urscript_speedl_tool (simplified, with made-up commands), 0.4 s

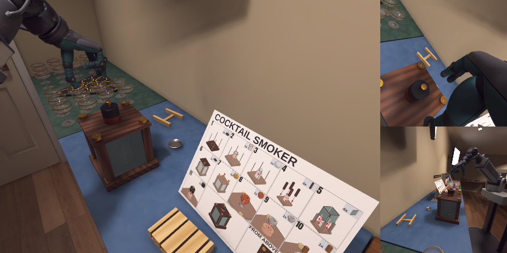R -285 223 578, 0 100 0, 47 0 88, 73, tips 15 4 122, 24 92 122, 6 92 123, -9 32 78, -18 32 70. Base. Camera 1457, -1 56 83, 100 2 0

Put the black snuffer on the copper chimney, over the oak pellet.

halt
